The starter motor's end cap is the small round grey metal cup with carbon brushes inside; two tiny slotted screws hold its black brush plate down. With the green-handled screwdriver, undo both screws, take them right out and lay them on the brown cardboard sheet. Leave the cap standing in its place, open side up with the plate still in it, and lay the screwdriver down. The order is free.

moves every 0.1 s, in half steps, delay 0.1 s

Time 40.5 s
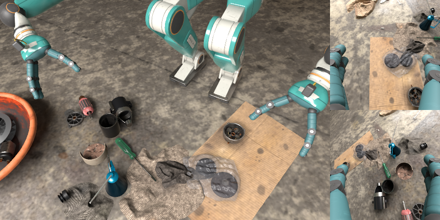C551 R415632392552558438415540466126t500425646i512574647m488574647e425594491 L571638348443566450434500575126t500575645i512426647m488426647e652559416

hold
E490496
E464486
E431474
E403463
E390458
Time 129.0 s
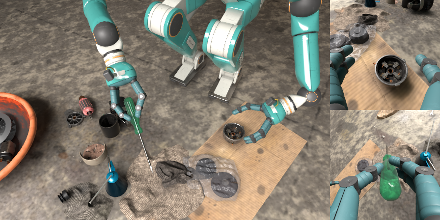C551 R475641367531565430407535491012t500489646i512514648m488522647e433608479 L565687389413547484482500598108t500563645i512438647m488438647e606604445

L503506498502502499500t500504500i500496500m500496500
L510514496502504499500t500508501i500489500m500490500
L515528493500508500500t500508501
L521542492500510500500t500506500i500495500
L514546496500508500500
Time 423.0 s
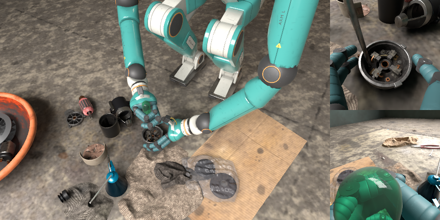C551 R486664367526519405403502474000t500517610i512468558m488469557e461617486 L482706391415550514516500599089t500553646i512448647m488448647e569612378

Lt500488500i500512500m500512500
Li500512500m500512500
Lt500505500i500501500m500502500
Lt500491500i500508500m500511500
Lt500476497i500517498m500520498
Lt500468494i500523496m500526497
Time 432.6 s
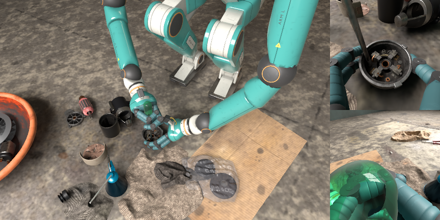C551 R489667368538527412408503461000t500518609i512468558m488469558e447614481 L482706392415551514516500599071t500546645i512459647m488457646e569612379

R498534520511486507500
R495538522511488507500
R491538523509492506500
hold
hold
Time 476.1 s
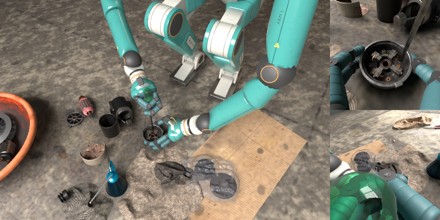C551 R489668383539535415408511463000t500520608i512468558m488469560e442610493 L482706392415551515517500599071t500546645i512459647m488458646e568612377

hold
hold
R504534526511488495500
R505532527511480495500
R505532527512478497500
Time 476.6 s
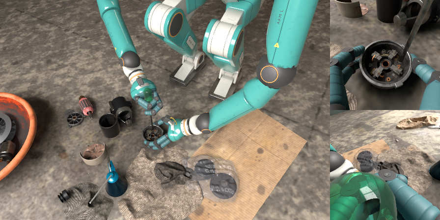C551 R490668383545535418411511456000t500520608i512468558m488469560e438609490 L482706392415551515517500598071t500546645i512459647m488458646e568612377

R507532529511478498500
R505532530511478498500
R502530529512478497500
hold
R495530522511494498500
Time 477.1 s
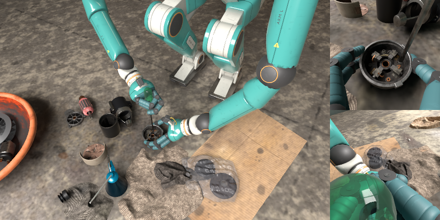C551 R492668385556535425418512445000t500520608i512468558m488469560e428605482 L482706392415551515518500598071t500546645i512459647m488458646e568612377

Lt500465493i500526494m500526497
hold
R495530522 L501498494
R497530521509492499500
R498528523507486500500
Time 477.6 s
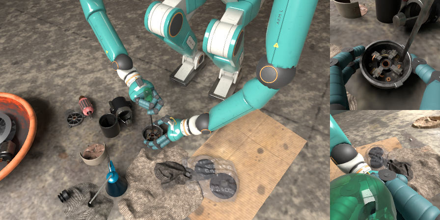C551 R493668385559535427420512441000t500520608i512468558m488469560e427604480 L482706392415551516518501598071t500547645i512459647m488458646e568612377

R498528523507486500500
R497528521507486500500
R496526519507486500500
R493526519504486500500
R495524518504486500500
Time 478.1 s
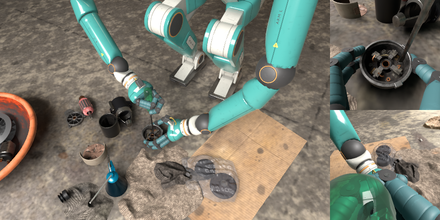C551 R494668387568534435428512431000t500519608i512468558m488469560e421601472 L481706392415551516519501598071t500547645i512459647m488458646e567611377

R495524518506488501500
hold
R491524515504498502500
hold
hold
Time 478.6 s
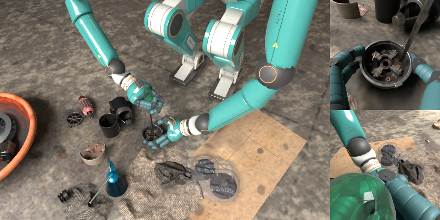C551 R495668387572534440433512427000t500519608i512468558m488469560e419599469 L481706392415551516519501598071t500547645i512459647m488458646e567611377

R492522514503494501500
R495518515500488500500
R496516512498486501500
R499514513497486499500
R498512511496486500500
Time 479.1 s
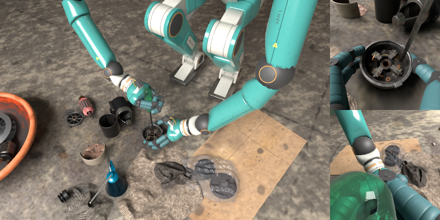C551 R496667388578532446441510420000t500519608i512468558m488469559e418598464 L481706392415551516520501598071t500547645i512459647m488458646e567611377

R499510510496484500500
R500508507496484500500
R500506507496486500500m500501500
R499506506497490499500
hold
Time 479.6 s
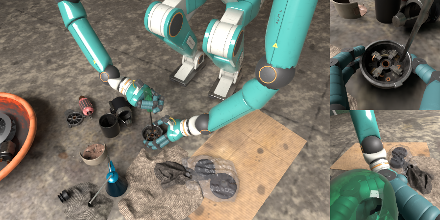C551 R498667390584530455451507413000t500519608i512468558m488469559e417596459 L481706392415551516519501598071t500547645i512459647m488458646e567611376

R495508503
hold
R497508502498500501500
R498502501494500499500
R498496501491498494500
R502492499489498490500
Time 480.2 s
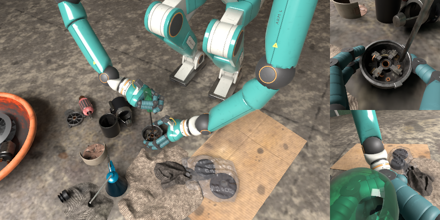C551 R498666390585526455452506413000t500519608i512468558m488469559e418597459 L481706392415551516519501598071t500546645i512459647m488458646e567611376

R503490498489498490500
R503488498489498490500
R505486497490500492500e514514510
R503492498492500495500
hold
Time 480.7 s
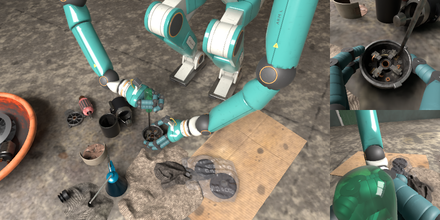C551 R499663389587515454453502412000t500519608i512468558m488469559e421600461 L482706391415551517520501598071t500546645i512459647m488457646e568611376

hold
hold
R501494497498504497500
R498488494496510493500
R498486494495512492500
R497486492492512491500
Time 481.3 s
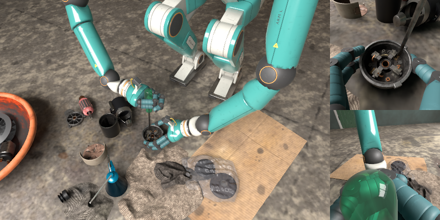C551 R498661388585510448448501415000t500519608i512468558m488469559e423602464 L482706391415551517520501598071t500546645i512459647m488457646e568611376

R498486494492512491500
R497488495493512493500
R498492497
hold
hold
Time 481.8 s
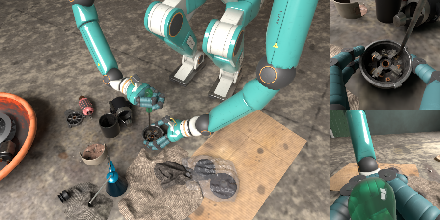C551 R497658387581504442442500419000t500519608i512468558m488469559e425604468 L482706391415551517520501598071t500546645i512459647m488457646e567611376

hold
Lt500482498i500514498m500514499
Lt500501500i500501500m500501500
Lt500501500i500499500m500499500
Lt500502500i500498500m500498500
Lt500502500i500497500m500496500
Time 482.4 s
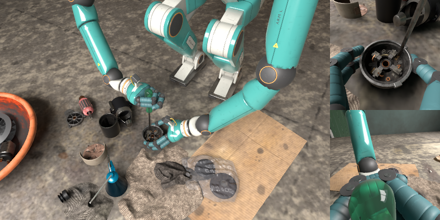C551 R497658387581504442442500419000t500519608i512468558m488469559e425604468 L482706391415551517520501598076t500549645i512456647m488455646e567611376

Lt500507500i500491500m500491500
Lt500508500i500490500m500490500
Lt500503500i500493499m500494500
Lm500499500
hold
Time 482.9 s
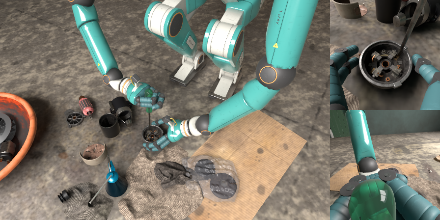C551 R497658387581504442442500419000t500519608i512468558m488469559e425604468 L482706391415551517520501598091t500555645i512447646m488447646e567611376

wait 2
L504498500
L511494498
L521490496
L532484494
L532482494
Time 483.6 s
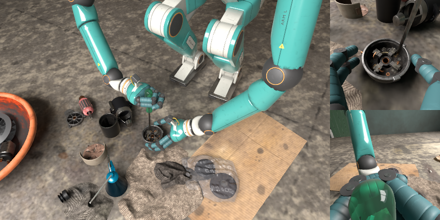C551 R497658387581504442442500419000t500519608i512468558m488469559e425604468 L486703391415551517520500598091t500555645i512446646m488447646e574610373

L525484494
L515492498
hold
L500498500
hold
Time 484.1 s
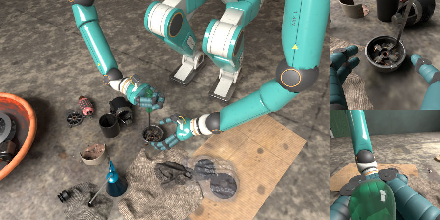C551 R497658387581504442442500419000t500519608i512468558m488469559e425604468 L490701390415551517520501598091t500555645i512446646m488447646e578609371

L500500500
L504498502502500503500t500490500i500510500m500509500
L506490506504500510500t500487500i500513500m500513500
L513480509505498516500i500513500m500513500
L519472514507498522500t500494500i500513500m500512500
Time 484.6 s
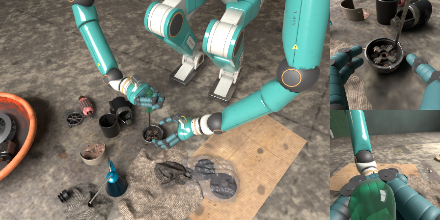C551 R497658387581504442442500419000t500519608i512468558m488469559e425604468 L491698391411543517519499598066t500543645i512459646m488459646e580609371

L518466517510498527500t500497500i500512500m500512500
L518466517511496529500t500496500i500512500m500512500
L515464516509496530500t500490500i500504500m500505500
L511464514508496528500t500488500i500504500m500505500
L507462512508498528500t500499500i500501500m500501500
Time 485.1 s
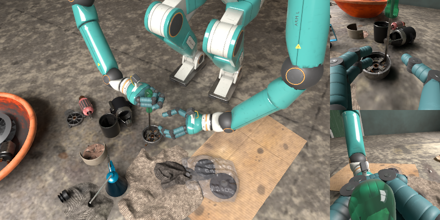C551 R497658387581504442442500419000t500519608i512468558m488469559e425604468 L495687396403517517516496599044t500532645i512471646m488471646e583610376

L501460509508498528500t500494499i500509499m500509499
L495458508510496527500t500497500i500502500m500502500
L490454504511496529500t500496500i500501500
L489460502509498525500t500496500i500502500m500502500
L489470502505498518500t500488497i500510498m500510498
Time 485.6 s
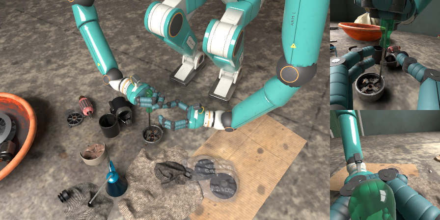C551 R497658387581504442442500419000t500519608i512468558m488469559e425604468 L494677397401493515516492598036t500528645i512475646m488475646e581612380

L494482502503498512500t500497500i500501500m500502500
Lt500502501i500496501m500496501
L500498500
hold
hold
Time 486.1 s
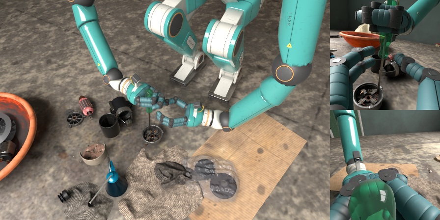C551 R497658387581504442442500419000t500519608i512468558m488469559e425604468 L493674397402487514515491598035t500526645i512474646m488475647e579613381

L491500501t500501500
L485498502
L478496502
L473496503
L472496504
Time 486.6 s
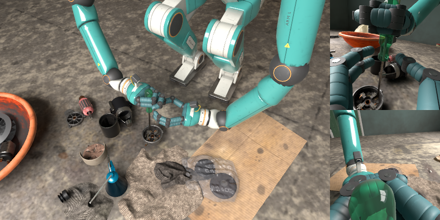C551 R497658387581504442442500419000t500519608i512468558m488469559e425604468 L488673398402487514515491598036t500527645i512474646m488474647e577613381

L473496505
L476496503
L482498502
L491498501
hold
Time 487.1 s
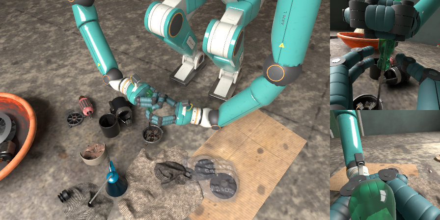C551 R497658387581504442442500419000t500519608i512468558m488469559e425604468 L483672398402487514515491598036t500527645i512474646m488474647e574613381

L500500500
hold
Lt500496500i500504500m500505500
Lt500488500i500512500m500513500
Lt500488500i500512500
Li500508500m500504500
Lt500496497i500502498m500505497
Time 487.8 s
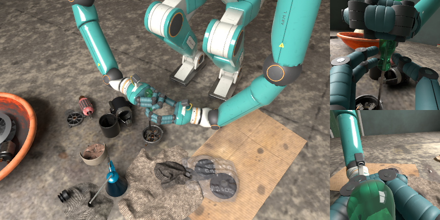C551 R497658387581504442442500419000t500519608i512468558m488469559e425604468 L483672398402488514515491598018t500518646i512483647m488482648e574613381

Lt500485491i500510494m500514493
Lt500479488i500515492m500519491
Lt500484492i500511495m500514494
Lt500483492i500514495m500517493
Lt500483493
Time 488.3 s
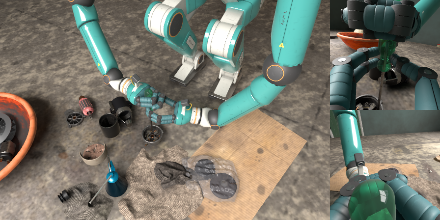C551 R497658387581504442442500419000t500519608i512468558m488469559e425604468 L483672398402488514515491598014t500515643i512484645m488483646e574613381

hold
hold
R500490500
R500478500
R500466500
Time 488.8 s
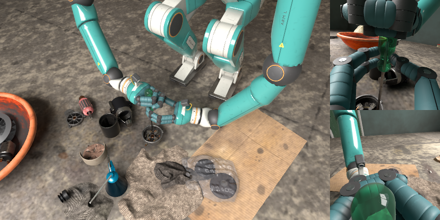C551 R498656387581504442442500419000t500519608i512468558m488469559e424603469 L483672398402488514515491598013t500514643i512485645m488484646e574613381

R500456500
R499452498
R499450498
R500450500
R500452500499500498500
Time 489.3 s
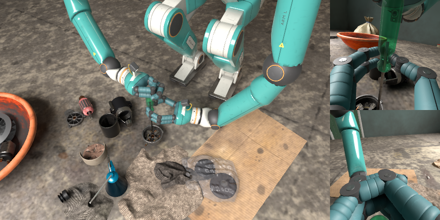C551 R497642386581504442442500419000t500519608i512468558m488469559e417597472 L483673398402488514515491598012t500514643i512485645m488484646e574613381

R500462500
R500474500
R500486500
hold
hold
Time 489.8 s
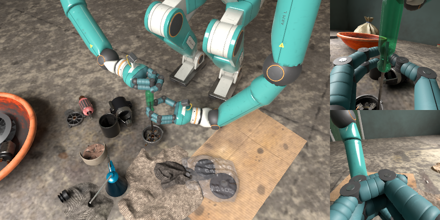C551 R497637386581503442441500419000t500519608i512468558m488469559e414595473 L483673398402488514515491598012t500514643i512485645m488484646e574613381

hold
Rt500490518
Rt500481524
Rt500482519m500501501
Rt500476516
Rt500475513
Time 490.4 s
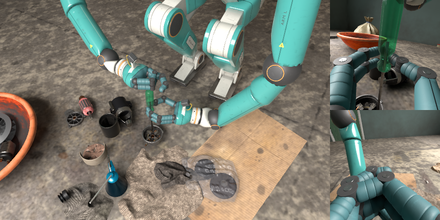C551 R497637386581503442442500419000t500496634i512466558m488467557e414595473 L483673398402488514515491598012t500514643i512485645m488484646e574613381

Rt500478508
Rt500481504
Rt500483501
Rt500483501
Rt500483500
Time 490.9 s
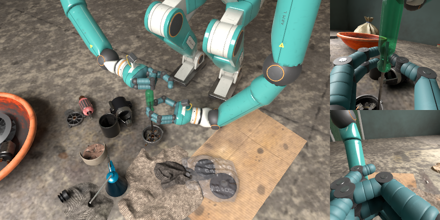C551 R497637386581503442442500419000t500470643i512465556m488466556e414595473 L483673398402488514515491598012t500514643i512485645m488484646e574613381

Rt500484499 Lt500485493i500514494m500517493
Rt500484498
hold
hold
hold
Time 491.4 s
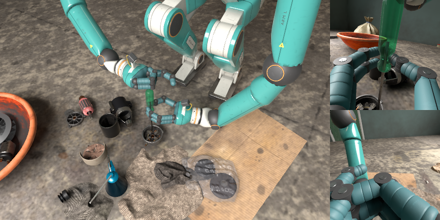C551 R497637386581503442442500419000t500459643i512464555m488465555e414595473 L483672398402488514515491598012t500514643i512486645m488484646e574613381

Rt500492499
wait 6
Rt500485502
Rt500475501
Rt500471498
Rt500471495
Rt500472493
Rt500474491
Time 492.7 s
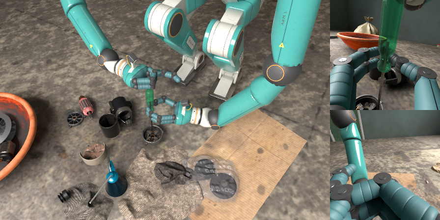C551 R497637386581503442442500419015t500433646i512464555m488465554e414595473 L483672398402488514515491598012t500514643i512486645m488484646e574613381

Rt500479490
Rt500485492
hold
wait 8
Lt500485494
hold
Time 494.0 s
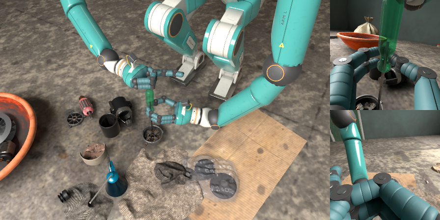C551 R497637386581503442442500419032t500416641i512464555m488465554e414595473 L483673398402488514515491598012t500514643i512486645m488484646e574613381

hold
Rt500507504
Rt500501500
Rt500508504
Rt500525509
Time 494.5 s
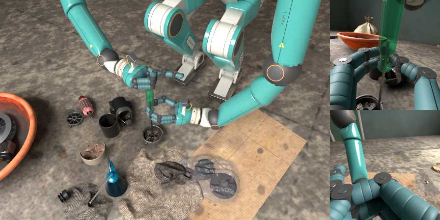C551 R497637386581503442442500419024t500423645i512464556m488465555e414595473 L483672398402488514515491598012t500515644i512486645m488485646e574613381

Rt500529509
Rt500532506
Rt500536501
Rt500535498
Rt500534495
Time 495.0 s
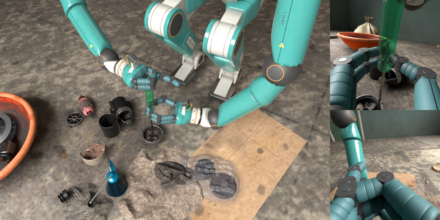C551 R497637386581503442442500419000t500469654i512467558m488467558e414595473 L483673398402488514515491598012t500515644i512486645m488485646e574613381

Rt500532493
Rt500531492
Rt500527491
Rt500523491
Rt500521491
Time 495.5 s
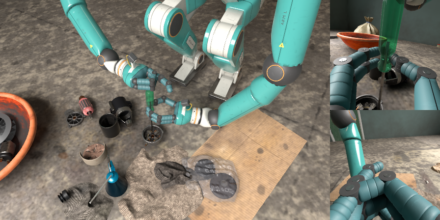C551 R497637386581503442442500419000t500491649i512468558m488469559e414595473 L483672398402488514515491598012t500515644i512486645m488485646e574613381

Rt500520491
Rt500520491
Rt500519491
Rt500518491
Rt500518491
